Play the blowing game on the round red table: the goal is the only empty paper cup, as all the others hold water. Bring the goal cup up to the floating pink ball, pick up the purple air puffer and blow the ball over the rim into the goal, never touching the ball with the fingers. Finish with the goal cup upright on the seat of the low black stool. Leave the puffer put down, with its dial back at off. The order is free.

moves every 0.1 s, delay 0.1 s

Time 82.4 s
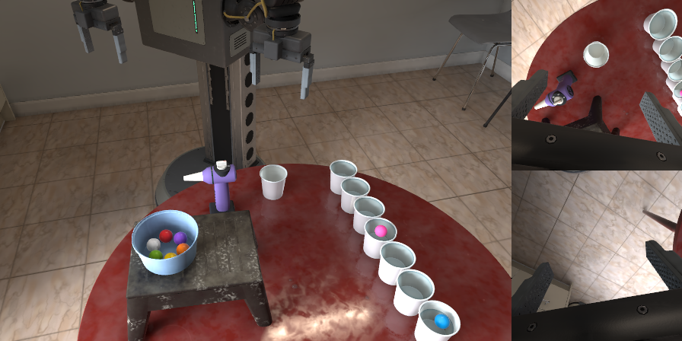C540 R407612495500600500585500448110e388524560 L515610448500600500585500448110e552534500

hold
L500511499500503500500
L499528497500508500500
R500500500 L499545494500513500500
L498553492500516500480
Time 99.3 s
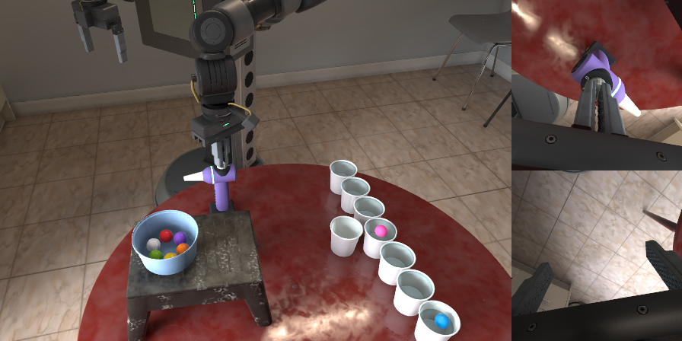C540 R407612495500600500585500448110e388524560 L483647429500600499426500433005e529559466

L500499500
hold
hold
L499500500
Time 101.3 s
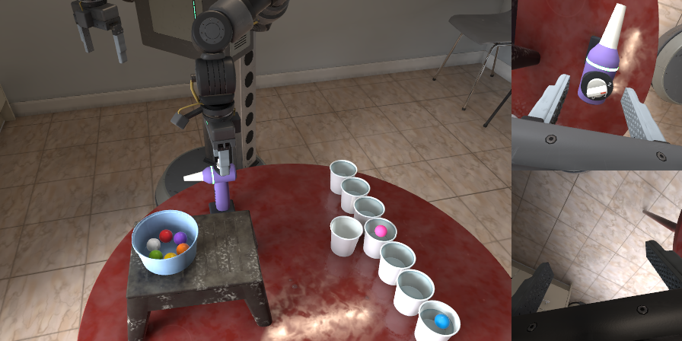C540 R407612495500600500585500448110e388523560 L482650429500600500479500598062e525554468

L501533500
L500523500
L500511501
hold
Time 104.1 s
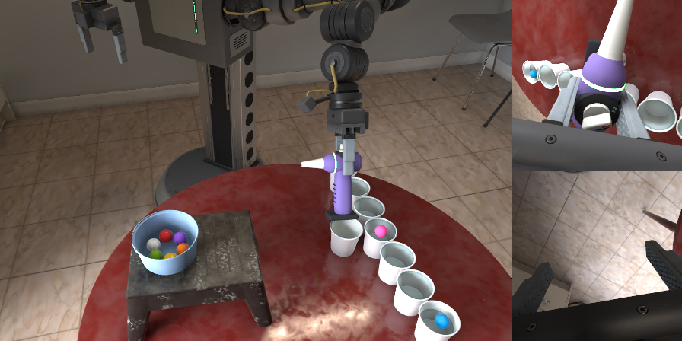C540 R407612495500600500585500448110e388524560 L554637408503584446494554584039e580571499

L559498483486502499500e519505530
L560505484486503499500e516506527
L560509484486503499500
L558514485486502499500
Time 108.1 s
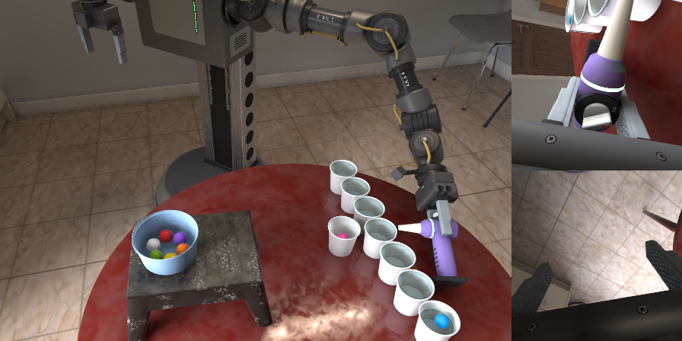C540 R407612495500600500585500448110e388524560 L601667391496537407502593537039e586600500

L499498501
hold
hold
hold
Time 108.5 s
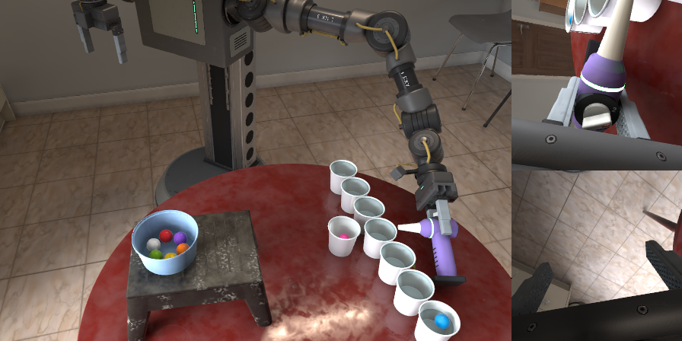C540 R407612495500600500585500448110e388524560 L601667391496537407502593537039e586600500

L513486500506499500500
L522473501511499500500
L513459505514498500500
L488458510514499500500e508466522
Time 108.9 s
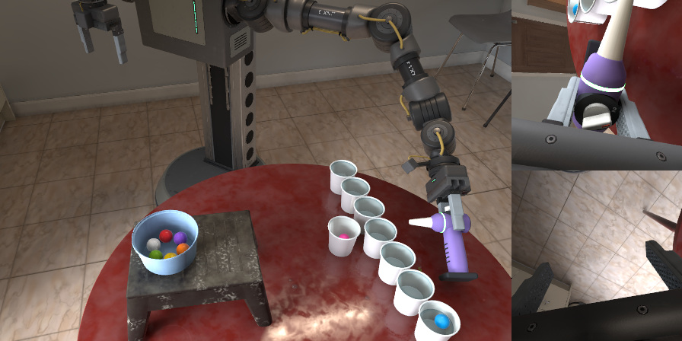C540 R407612495500600500585500448110e388524560 L607659391497549413501587549039e588593504

L468457512513499499500e506465522
L458459513512498500500e503470517
L451468514512497500500
L447475515512497500500
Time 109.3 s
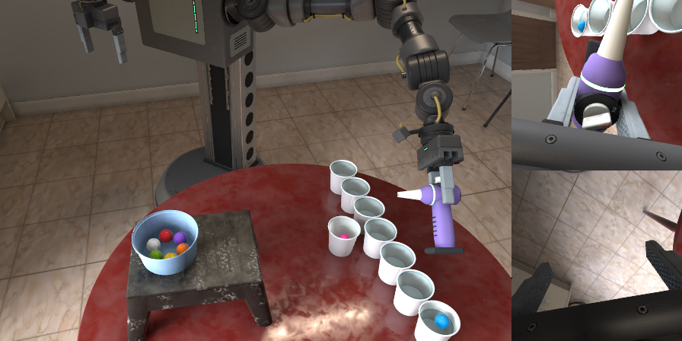C540 R407612495500600500585500448110e388524560 L592643396500563423500577563039e589581510

L444482516513497500500
L443484516513497501500
L443487516513497501500
L445491515512497501500e489511473
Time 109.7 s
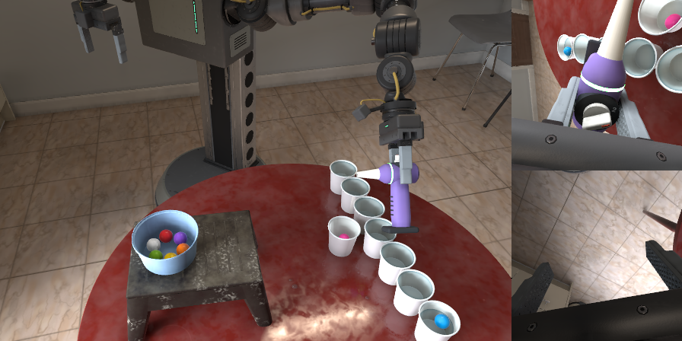C540 R407612495500600500585500448110e388524560 L573637402503574433497567574039e587577508

L452497513511498501500
L460502511509498502500
L467505510508497501500e486497479
L465505511508497501500e481473483
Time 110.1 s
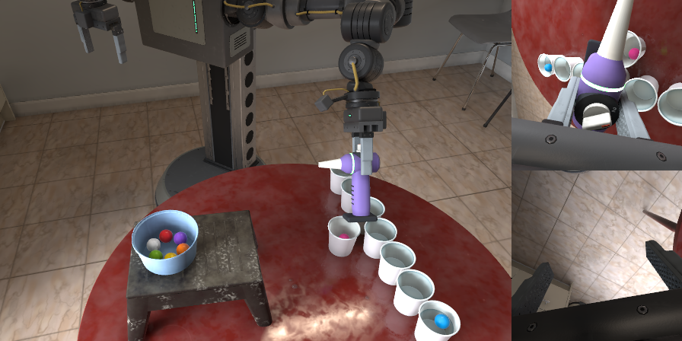C540 R407612495500600500585500448110e388524560 L554636407504584446494554584039e581581497

L457505513510498501500e472457481
L448507515511498502500
L443511516512497502500
L442514516513497502500
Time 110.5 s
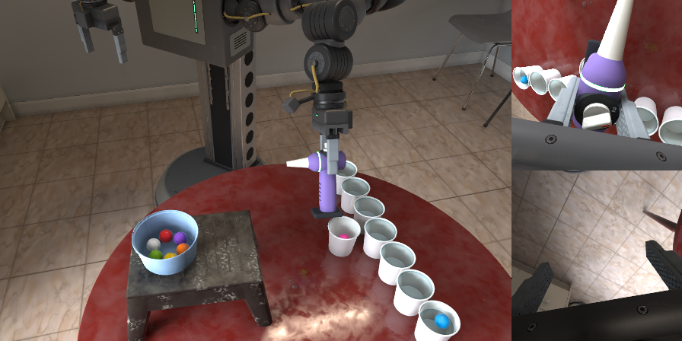C540 R407612495500600500585500448110e388523560 L538639412505590457491543590039e573568491

L442515517513497503500
L442515518513497503500
L443514518513497503500
L443513517513497503500
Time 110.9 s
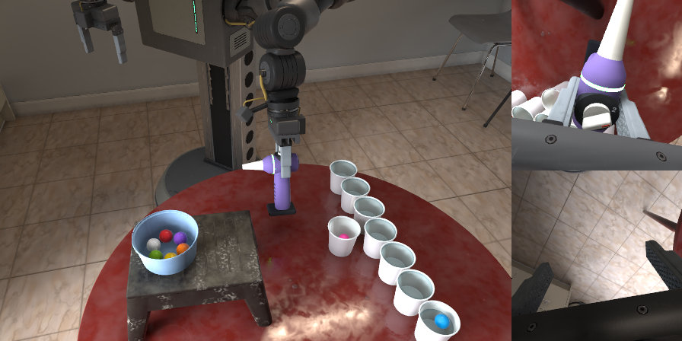C540 R407612495500600500585500448110e388523560 L512646420504597477486524596039e549556477

L442513517513496503500e454498477
L444514517512496503500
L449516515511497503500
L458517512509498503500
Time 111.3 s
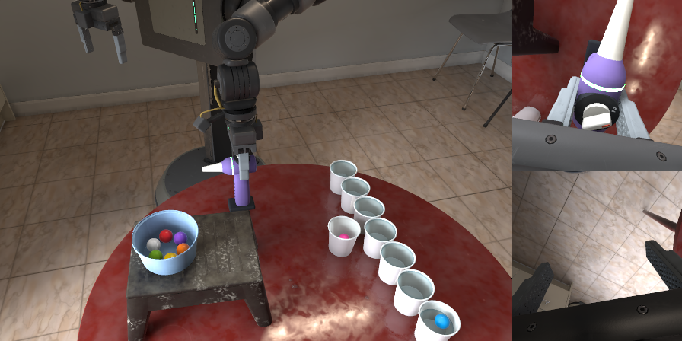C540 R407612495500600500585500448110e388524560 L490652427501600494481506598039e531556468

L474519507506498502500
L488518503
L498512501
hold
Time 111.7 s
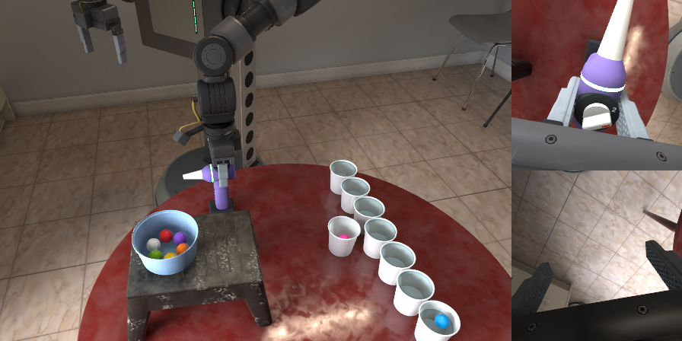C540 R407612495500600500585500448110e388524560 L482659429500600500479500598039e525560465

L500499500500500500500
hold
L500499500500500500517
hold
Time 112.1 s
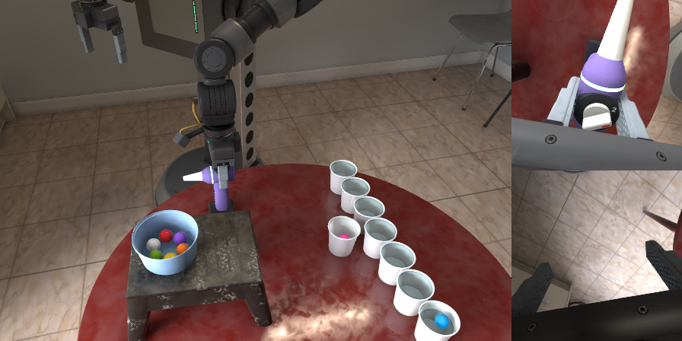C540 R407612495500600500585500448110e388524560 L482660429500600500479500598039e525560465

hold
hold
L500500500
L500492500
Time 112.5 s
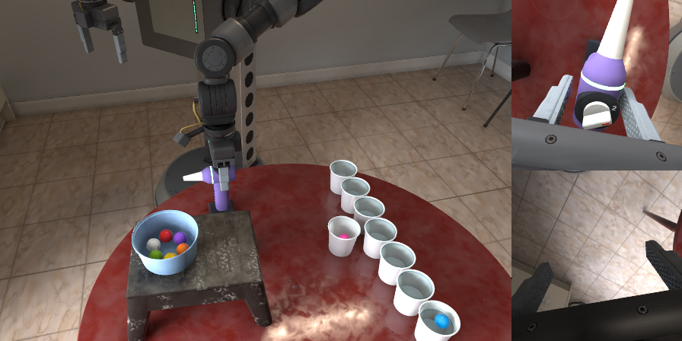C540 R407612495500600500585500448110e388524560 L482659429500600500479500598056e525560465

L500478500
L500468500
L500467500500500500476
L500477501500488500500e502492505
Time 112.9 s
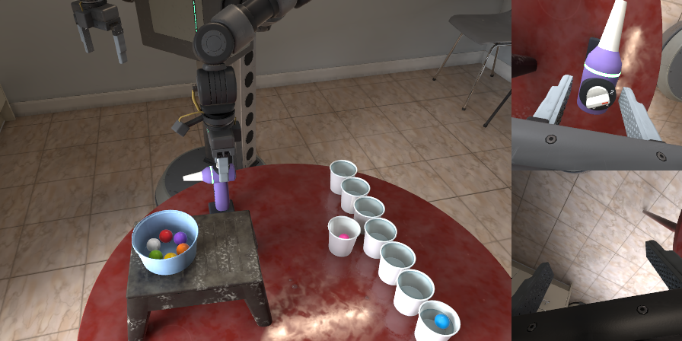C540 R407612495500600500585500448110e388524560 L483651429500600500479500598056e526556467

L499489500501469500500e503501500
L500498500501455499500e503507497
L500500500500450499500
L500500500500449500500
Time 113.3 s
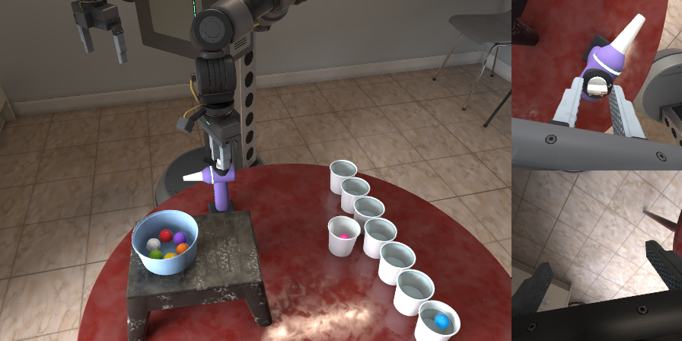C540 R407612495500600500585500448110e388524560 L483646429500600500433500574032e527556467

L500500500500450500500
L501500500500450500500
L499500500500450500500e503509496
L500500500500449500500
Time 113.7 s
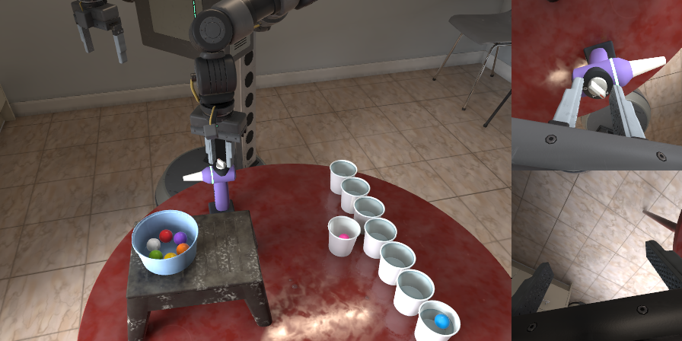C540 R407612495500600500585500448110e388524560 L483646429500600500403500523032e528557467

L500500500500449500500e500500500
L500500501500449500500
L499499501500450500500
L500500501500461500500
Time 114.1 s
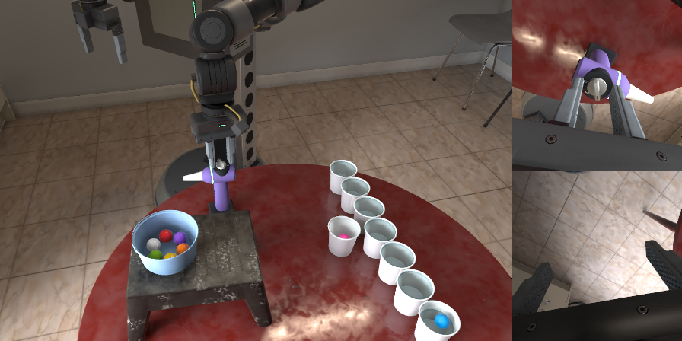C540 R407612495500600500585500448110e388524560 L483646429500600500411500454032e529558466

L500500500500480500500
hold
L500499500500500500468
hold
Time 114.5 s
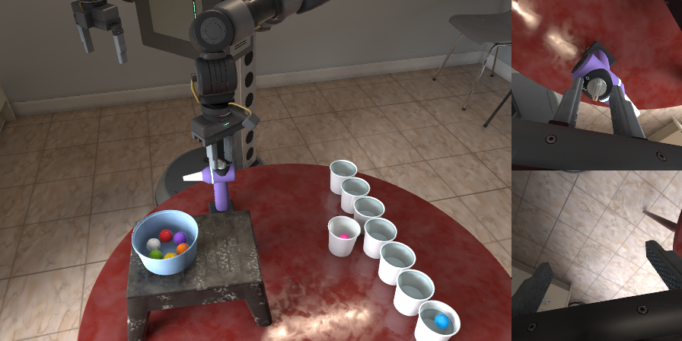C540 R407612495500600500585500448110e388524560 L483646429500600500426500433032e529559466

hold
hold
hold
hold
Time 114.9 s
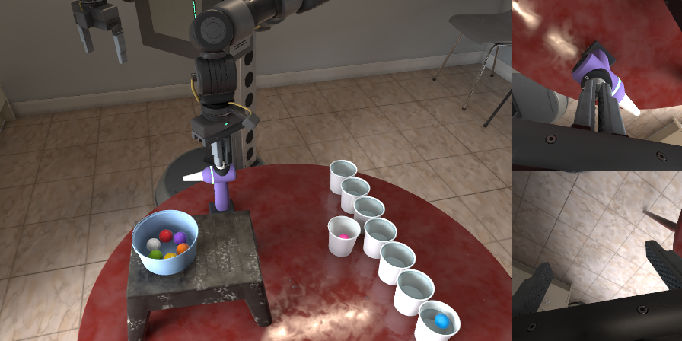C540 R407612495500600500585500448110e388524560 L483646429500600500426500433005e529559466

hold
L499503500
L499508500
L499510500
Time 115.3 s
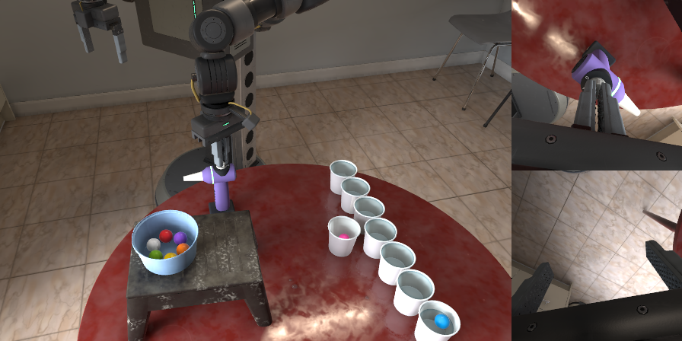C540 R407612495500600500585500448110e388524560 L483646429500600500426500433005e529559466

L500512500
L500512500501514499500
L500512500501537499500
L500512500501554499500
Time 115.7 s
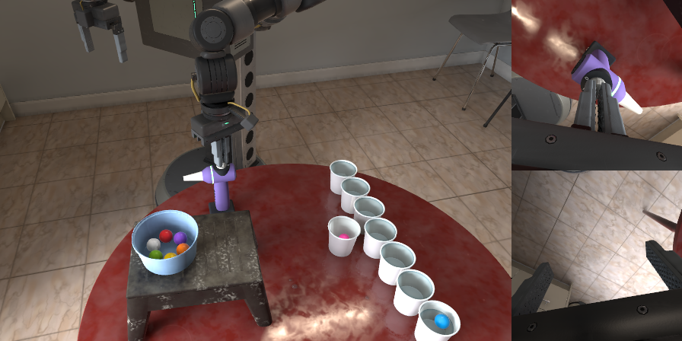C540 R407612495500600500585500448110e388524560 L483646429500600499414500449005e528558466

L500512500501561500500
L500512500501561500500
L500512500501563500500
L500512500501562500500
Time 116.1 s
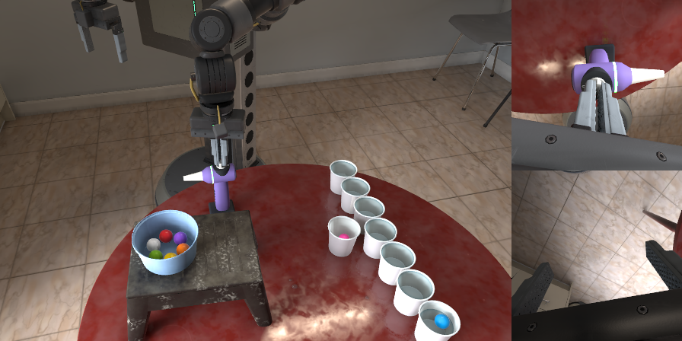C540 R407612495500600500585500448110e388524560 L482646429500600499402500519005e526555467

L500512500501561500500e496498500
L500512500501562500500
L501512500501562500500
L501512500501549500500e500503498
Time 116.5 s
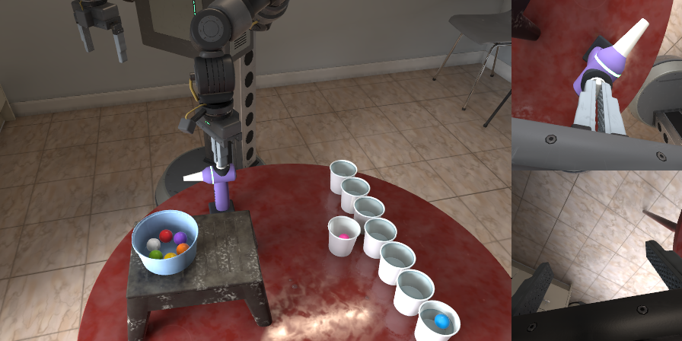C540 R407612495500600500585500448110e388524560 L482646429500600499448501586005e524552469

L501512500501530500500e505509496
L501508500501513500500e505508496
L501503500501505500529
L501500500
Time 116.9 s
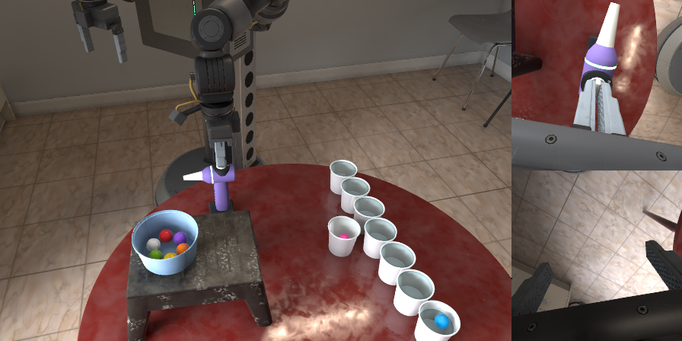C540 R407612495500600500585500448110e388524560 L482646429500600499483501599005e524552469

hold
hold
hold
hold
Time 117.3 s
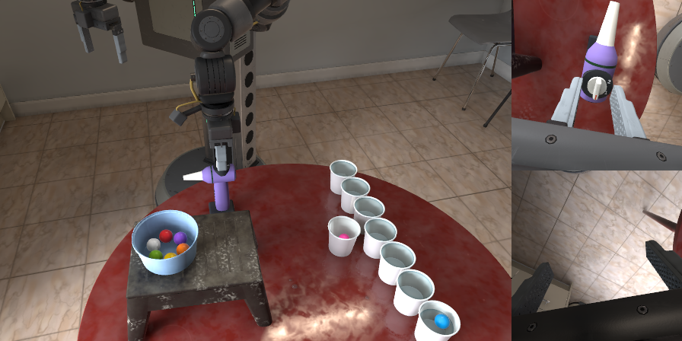C540 R407612495500600500585500448110e388523560 L483646429500600500484500599034e525551469

hold
hold
hold
hold
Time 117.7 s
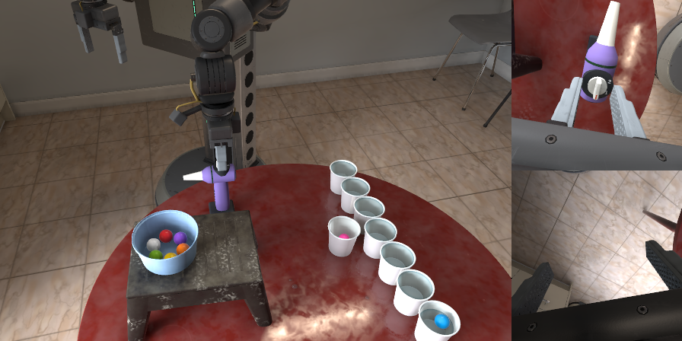C540 R407612495500600500585500448110e388523560 L483646429500600500484500599034e525551469

L500501500
hold
hold
hold
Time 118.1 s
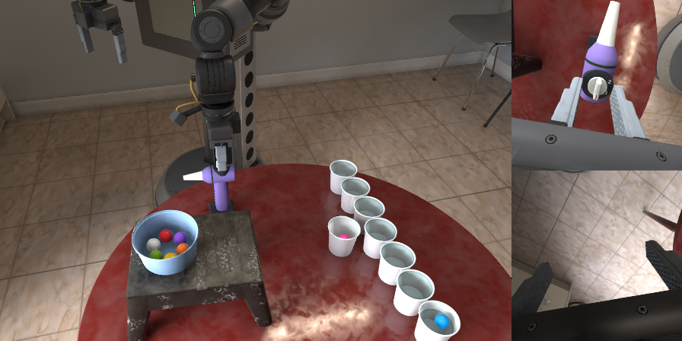C540 R407612495500600500585500448110e388523560 L483647429500600500484500599034e525552469

L510488496500498501500
L521478491500497503500
L534482484499495504500
L543495481499494505500
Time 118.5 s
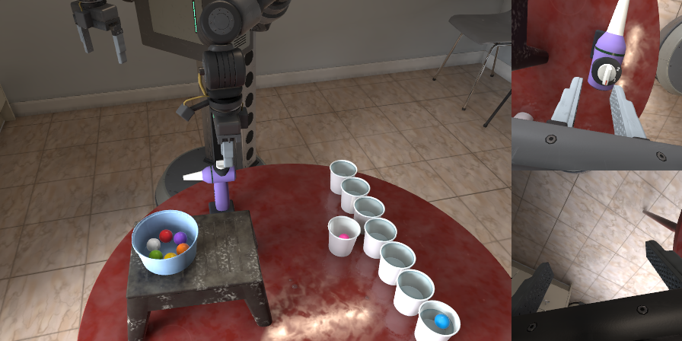C540 R407612495500600500585500448110e388523560 L490641425497600499481500598034e531550472

L548508478499494505500
L547514478499494505500
L546517478498494505500
L546516479498493505540
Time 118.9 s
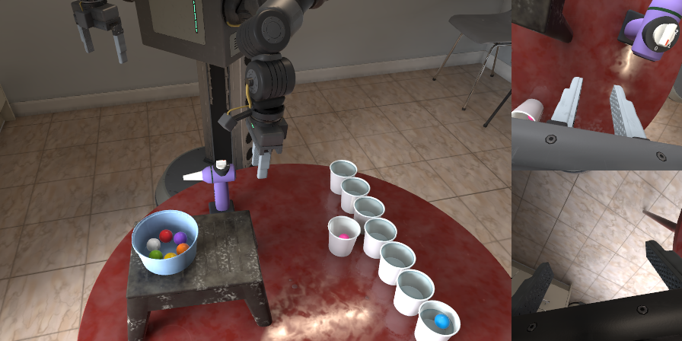C540 R407612495500600500585500448110e388523560 L506644418491600498473499596034e540554473

L547516479498494504540e523523501
L547516478498494504540
L547517478498494504539
L546517478498493505500
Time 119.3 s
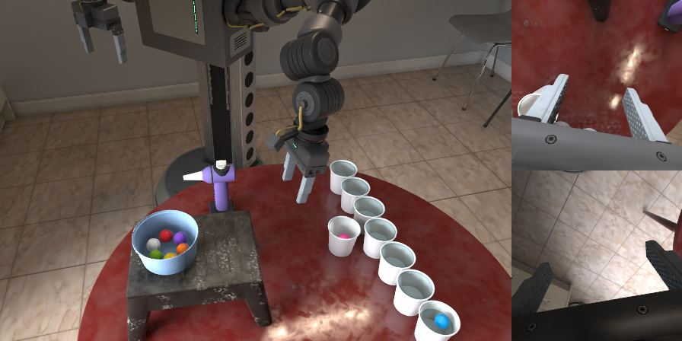C540 R407612495500600500585500448110e388524560 L525651409484599495465499594073e549563473

L547517478497493505500
L545516479497494504500
L540514482497495503500
L530510486498496503500
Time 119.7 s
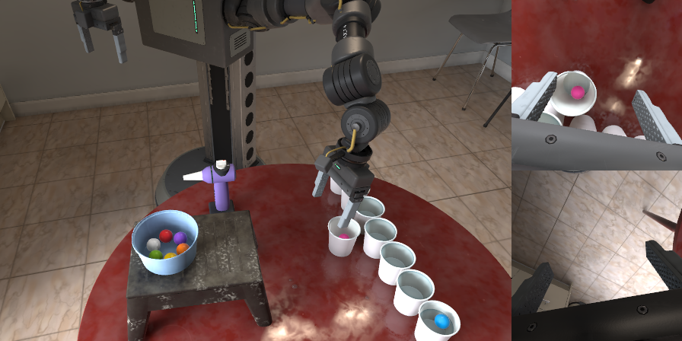C540 R407612495500600500585500448110e388524560 L545658400478597490456500590090e553573471

L516505492
L506501497
hold
hold
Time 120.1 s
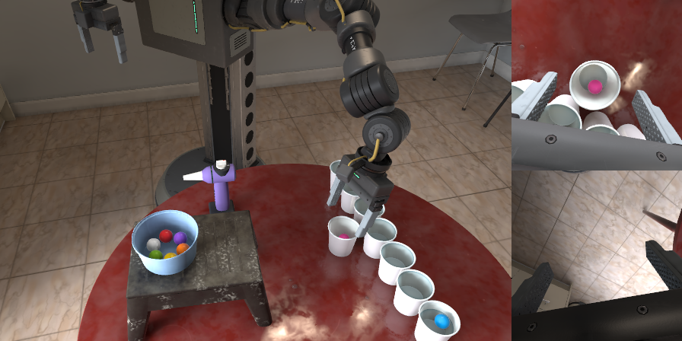C540 R407612495500600500585500448110e388524560 L549659397477597488455500589090e552576470

hold
L498515500
L497529501
L497537501
